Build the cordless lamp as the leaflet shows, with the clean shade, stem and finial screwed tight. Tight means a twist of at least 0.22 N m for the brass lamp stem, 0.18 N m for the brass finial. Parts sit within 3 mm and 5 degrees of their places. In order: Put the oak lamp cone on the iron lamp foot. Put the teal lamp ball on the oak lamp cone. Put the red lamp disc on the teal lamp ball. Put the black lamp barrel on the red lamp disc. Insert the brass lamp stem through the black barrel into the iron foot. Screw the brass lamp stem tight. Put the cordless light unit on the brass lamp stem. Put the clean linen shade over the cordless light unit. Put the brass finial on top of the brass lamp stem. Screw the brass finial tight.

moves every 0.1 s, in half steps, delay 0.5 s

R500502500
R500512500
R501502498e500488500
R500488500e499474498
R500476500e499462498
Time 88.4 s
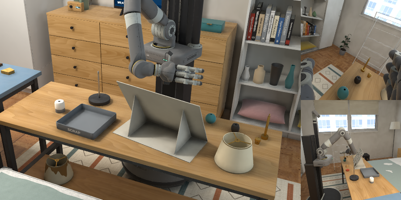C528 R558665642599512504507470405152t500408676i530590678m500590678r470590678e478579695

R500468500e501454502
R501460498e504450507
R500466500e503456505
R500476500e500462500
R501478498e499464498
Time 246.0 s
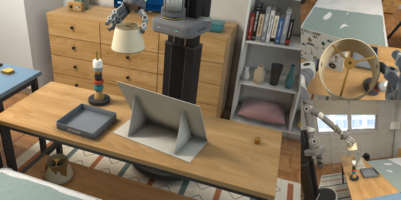C528 R471615664478570432405499530120t500424676i530595676m500568678r470602674e528509770

R418550526500512500500e491506466
R446564516499508502500
R474576503
R489574501499504502500
R496564501
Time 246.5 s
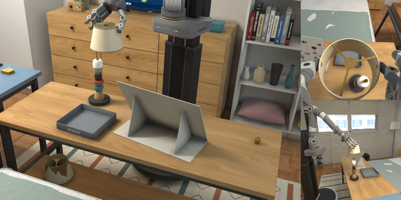C528 R444619674470570435409499542120t500424676i530595676m500568678r470602674e524510757

R498552499
R497544497
R497534497
R496524499
R496514499
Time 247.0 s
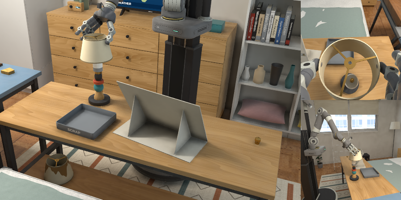C528 R432637678466570437412500547120t500424676i530595676m500568678r470602674e517518732

hold
hold
hold
hold
hold
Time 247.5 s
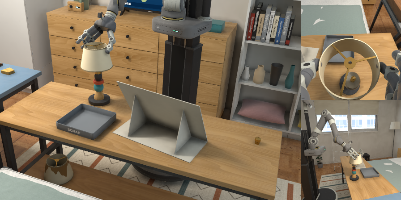C528 R432647678465569437412499547120t500424676i530595676m500568678r470602674e513524722

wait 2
R498504508
R498506516
R498508520
R500510521
R499510516
R496510513
R496512507
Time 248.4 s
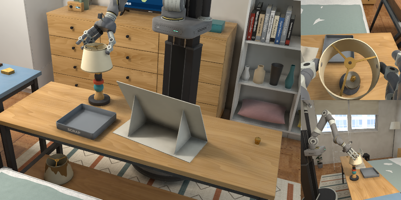C528 R432648679465570437412499547120t500424676i530595676m500568678r470602674e512524721

R497514503
R498514499
R496512499
R496512499
R497512497
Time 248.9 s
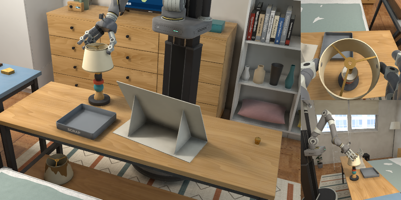C528 R432650684465569437412499547120t500424676i530595676m500568678r470602674e511524721

R497514497
R496516499
R496514499
R496512499
R498508499
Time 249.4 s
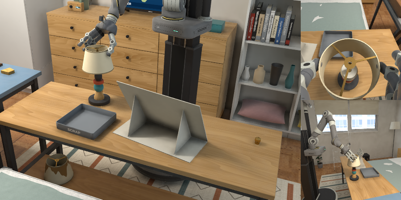C528 R432653685465569437412499548120t500424676i530595676m500568678r470602674e509526719

hold
hold
hold
Rt500506502m500491501r500503498
Rt500499500m500500501r500501500
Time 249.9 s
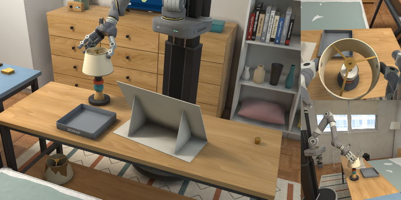C528 R432656685465569437412499548120t500424676i530595676m500568678r470602674e507529716

Rt500499500m500502500
Rt500498500m500502500r500501499
Rt500496501m500503500
Rt500492501i500508496m500511500r500507496
R497504497i500517491m500511500r500515490
Rt500497500i500517490
Rt500501499i500516489r500510493
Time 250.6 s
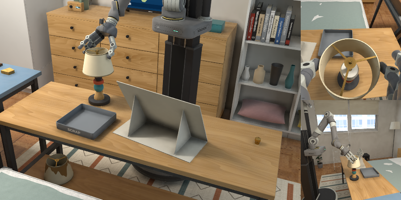C528 R432656685465569437412499548124t500423676i530595676m500570679r470602674e507529716

R496502499i500514490r500508493
R496486499t500505500i500511491m500492500r500508493
R499458498502496501500t500509500i500506495m500489500
R509432492502492501500t500510500m500489500r500507494
R520416483502488499500t500508500m500490500
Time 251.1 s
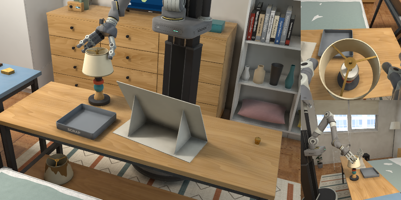C528 R432657685465569437412499548143t500415677i530609669m500582678r470614666e507529716

R534416470502486499500t500506500m500489500
R550426456502484499500t500506500m500489500
R564442445502484499500t500507499m500489499
R571460439504484501500t500508499m500489499
R578476437504482501500t500508500m500488500
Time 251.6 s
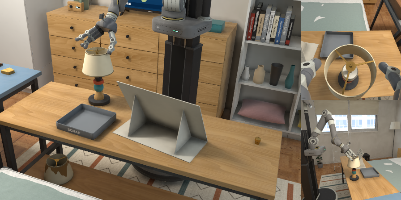C528 R433648684467570436411499545124t500424676i530621660m500572678r470622660e512522724

R583488434502480499500t500509500m500488500
R583498434502480499500t500509500m500488500
R583506434502480499500t500509500m500488500
R585512435502480499500t500509500m500490500
R587516437502480501500t500509500m500495500
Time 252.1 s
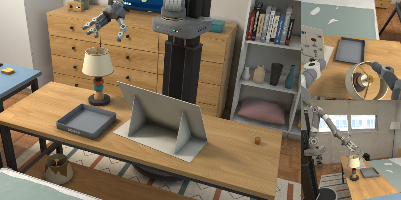C528 R449629673476571434405498532098t500434676i530622659m500555678r470625657e523512747

R586520439502478501500t500511500m500496500
R587524442502478499500t500512500
R587526442502480499500t500512500
R587528442502480501500t500503499m500495499e524498505
R587532444502478501500t500511497i500499500m500481495r500497503e525500499
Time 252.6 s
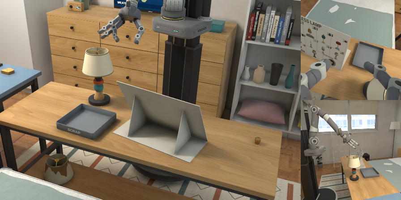C528 R474628655489573433401498514068t500446676i530622659m500537678r470625657e527511749

R589534444502478501500t500502500i500503498m500498500r500499500e521502500
R584534447502480501500t500512498i500501499m500489497r500498502e521502498
R586534448502480501500t500500501i500505496m500511502r500502498
R588536448502480501500i500505496m500509502
R589538451500480500500i500504496
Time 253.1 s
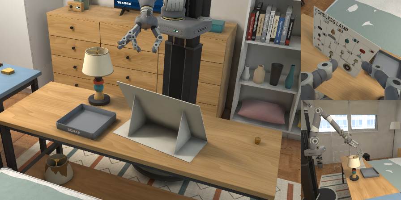C528 R499634640502575434400497494049t500460676i530622659m500533678r470625657e532514738

R588540453500482500500r500503497
R588542453502482501500i500502498
R588542453502482501500i500504496m500501500
R588544454500484500500
R589546459500484500500
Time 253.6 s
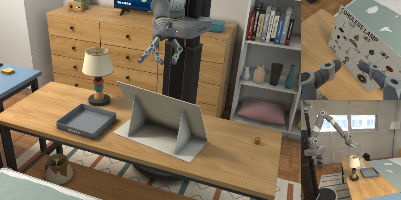C528 R524644626514577438404496474040t500466675i530623658m500529677r470623659e539520725

R588546461501484502500i500503497
R588548461499488502500
R590550461500490500500e557524491
R590550463500494500500i500503497
R592552464
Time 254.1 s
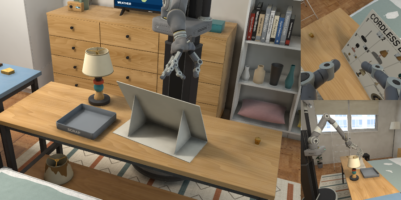C528 R550655614524578442409496458045t500465676i530622659m500533678r470622660e547529712

R591554466
R590554468i500503497
R588556469498500499500
R589558472
R587560471i500503497
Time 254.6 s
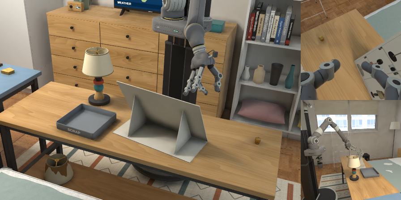C528 R575669605529579446415496448045t500465676i530621660m500533678r470622660e558541701

R587560473
R582560474i500503497
R577560476i500503497
R566556479i500503497
R557552481i500503497
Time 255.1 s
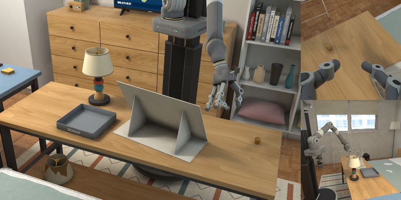C528 R600684597529579446415496448045t500465676i530620661m500533678r470622660e570557694

R547548482
R535544485i500505496
R525536486i500506495
R516530488
R509522490i500505496
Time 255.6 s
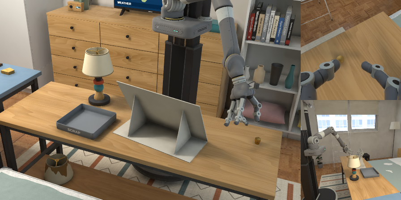C528 R622700592529579446415496448045t500465676i530617664m500533678r470622660e577575688

Ri500505496
R503504490i500505496
Ri500503497
hold
hold
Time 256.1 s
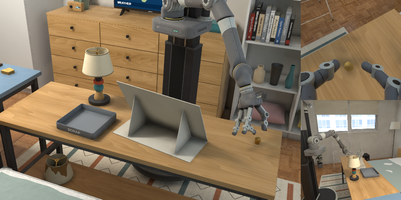C528 R631710590529578445415495448045t500465676i530618663m500533678r470622660e577586685

hold
R505502491
hold
hold
hold
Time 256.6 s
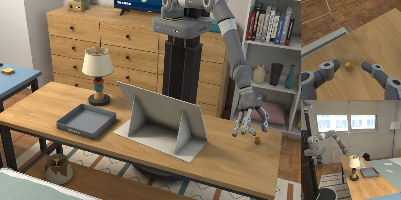C528 R631711590529578445415496448045t500465676i530624658m500533678r470622659e578587685

R502520492t500502500m500498500r500503497
R502536492t500505499i500498501m500491498r500502498
R502542492t500502500i500501500m500498500r500503497
R505542491t500508498i500498502m500489497r500501499
R502536492t500499501i500502499m500503501r500505496
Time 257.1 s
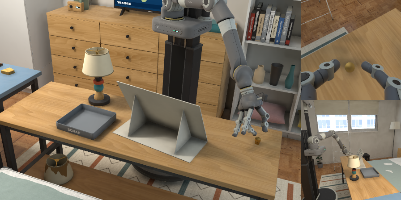C528 R631711590529578445415495448045t500465676i530624657m500533678r470622659e577588685

R504528493
R502516492t500497501i500501499r500503497
Rr500501499
R502504492
hold
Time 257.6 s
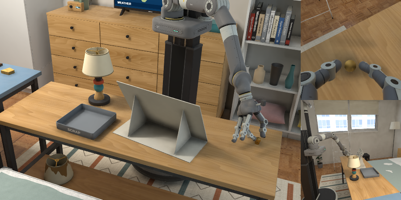C528 R631720590529578445415496448032t500470675i530624658m500525676r470621661e581594686

Rt500504500m500496500
Rt500512500m500488500
Rt500512500
Rt500502500m500499500
Rt500505498i500497502m500492497r500497502
Rt500512495i500493506m500480492r500493506
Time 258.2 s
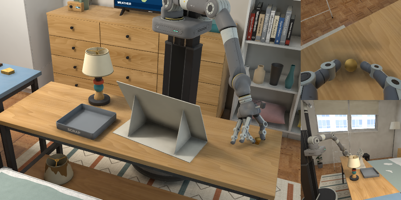C528 R631722590529578445415496448040t500467676i530625657m500531678r470625657e583598687

Rt500519492i500493506m500471487r500493506
Rt500518493i500492506m500473488r500492506
Rt500518493i500492506r500492506
Ri500492506r500492506
Ri500492505r500492505
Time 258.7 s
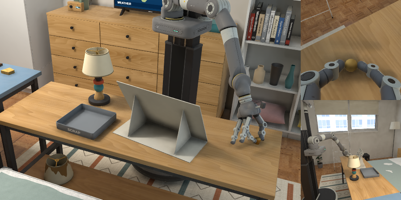C528 R631722590529578445415495448025t500475676i530624658m500523678r470624658e583598687

Ri500492505r500492505
Ri500492505r500492505
R502500494i500492505r500492505
R502484494
R502462494
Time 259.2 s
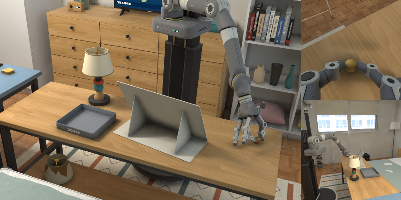C528 R631722590529578445415496448021t500476675i530612667m500521677r470612667e583598687

R495436496
R484416499e502400523
R471406506e499388531
R459408513e501384542
R446412520e502386551
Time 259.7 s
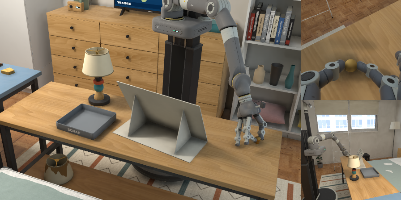C528 R631721590529578445415495448021t500476675i530600674m500521677r470600674e583596687

R437418525e499392554
R428426527e492398556
R421432529
R416440532
R415444534
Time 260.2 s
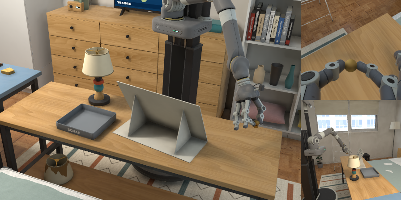C528 R625698592529578445415495448021t500476675i530599675m500521677r470599675e579574690

R413448533502504501500
R411452535502508501500
R408456536502512501500
R408460536502514501500
R408462536502514501500
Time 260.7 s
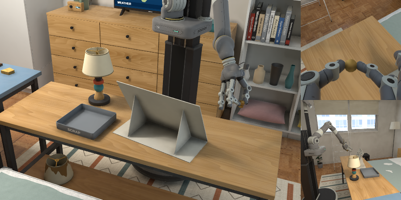C528 R605677601529578445415495448021t500476675i530599675m500521677r470599675e573551700

R406464538502516501500
R404466537502516501500
R404468537502518501500
R404470537502518501500
R402472536500518500500
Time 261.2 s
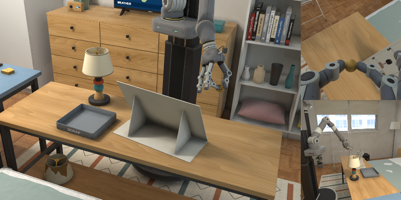C528 R581664612525578443411495455021t500476675i530599675m500521677r470599675e564536710

R402472536500518500500
R402472536502520501500
R402474536502520501500
R402476536500520500500
R400476536500520500500
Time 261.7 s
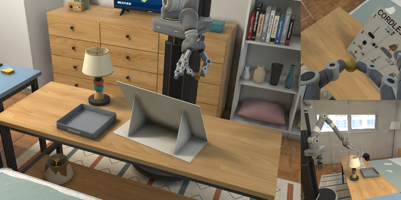C528 R556654624515579440405496470021t500476675i530599675m500521677r470599675e555525721

R400478536499520502500
R400480536501520502500
R403480535502520501500
R400480536500520500500
R400482538500520500500
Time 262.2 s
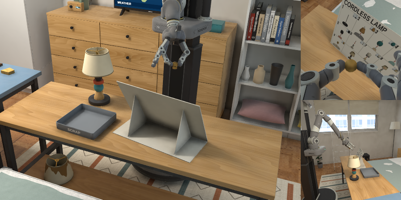C528 R529647635505578438401496488021t500476675i530599675m500521677r470599675e545517731

R400486538502520501500
R402486536502520501500
R402488536499518502500
R400490538499518502500
R399492540500518500500
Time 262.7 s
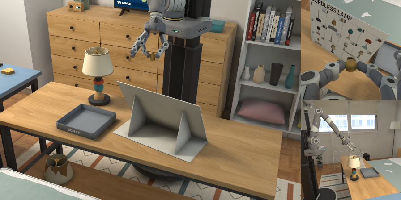C528 R502642647493579439400496507021t500476675i530599675m500521677r470599675e536513740

R400492538500518500500
R400496538502518501500
R402498538502516501500
R409498534499514502500
R418502533499514502500
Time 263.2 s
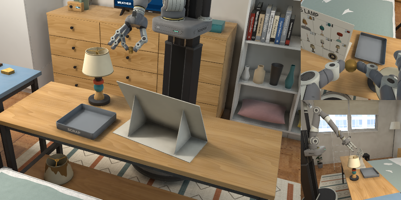C528 R476638659482579441403496524021t500476675i530599675m500521677r470599675e530512743

R430504528500512500500
R437506525502510501500
R444506519501508502500
R456508516499506502500e501488527
R468510510499504502500
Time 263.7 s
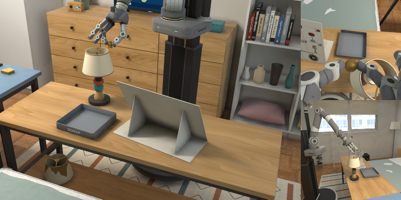C528 R449636671474579445408496539021t500476675i530599675m500521677r470599675e525514739

R478512504500504500500
R487508502
hold
hold
hold
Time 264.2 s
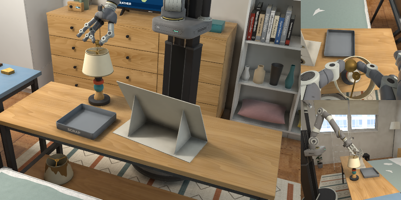C528 R434637678469579447411496546021t500476675i530599675m500521677r470599675e520517732

hold
hold
R494500498
hold
hold
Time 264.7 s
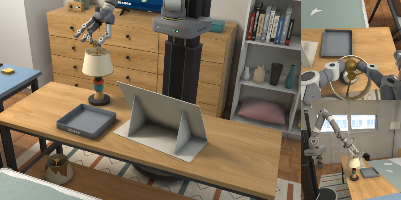C528 R431639679468579447412496548021t500476675i530599675m500521677r470599675e519518729

R494502498
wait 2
R498502506
R501504513
R501508519
R503510520
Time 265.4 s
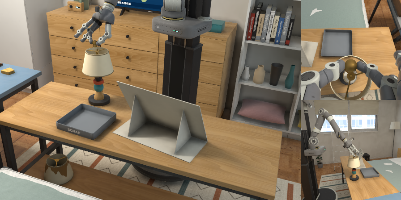C528 R431639679468579447412496548021t500476675i530599675m500521677r470599675e519519729

R500510515
R499510510
R499512504
R498512501
R496512499
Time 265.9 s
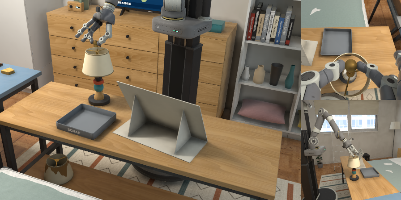C528 R432640681468579448412496548021t500476675i530599675m500521677r470599675e518518730

R496510499
R496510499
R496510499
R495510496
R495510496
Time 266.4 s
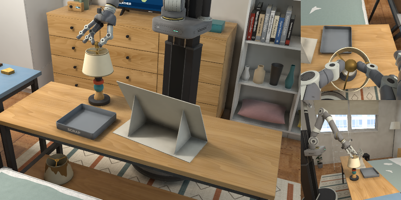C528 R433642684468579447412496548021t500476675i530599675m500521677r470599675e517518730

R496506499
R496502499
hold
hold
R498502499500516500500t500516494i500499500m500477491
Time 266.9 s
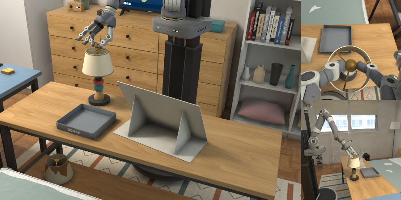C528 R433645684468579447412496548021t500476675i530599675m500521677r470599675e516519728

R499500498500532500500t500515495m500479493
R499500498502538501500t500514495i500499500m500481493
R499498498501538502500t500513495i500498501m500481493
R495498495501538502500t500513496i500497501m500482494
R495496495499536502500t500512496m500483494
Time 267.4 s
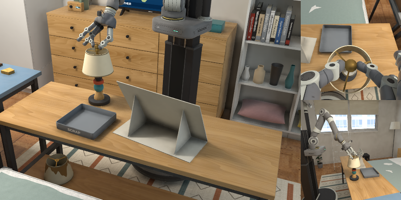C528 R432645684467579448413496549021t500476675i530599675m500521677r470599675e516520727

R493496496499522502500
hold
Rm500484494
Rt500512496
hold
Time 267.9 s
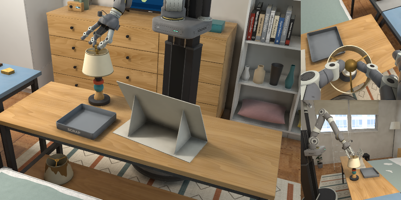C528 R433645684451579463435496576022t500476675i530595676m500521678r470599675e524519727

R491494495
R491490495
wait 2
Rt500509497m500488496
Rt500503499m500496499
Rt500499500m500501500
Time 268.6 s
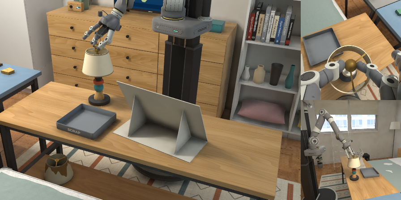C528 R433645684448578466441496580022t500476675i530594676m500521678r470599675e526519726

Rt500498500m500502500
Rt500497500m500503500
Rt500496500m500504500
Rt500496500i500515492m500504500r500512492
Ri500517491m500503500r500519488
Rt500499500i500517490m500502500r500520487
